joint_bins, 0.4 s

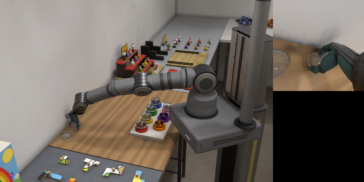R joints 15 89 -34 33 1 42 66, 592 -339 14, 0 0 -100, 21 -98 0, 44, tips 13 11 104, 18 67 105, 3 68 105. Torso joints 553. Base. Camera 686 1103 936, -25 -85 -46, -95 30 -3

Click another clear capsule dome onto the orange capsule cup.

116 103 122 153 128 141 139 92 128 128 128 128 128 128 128 128 128 128 128 128 128
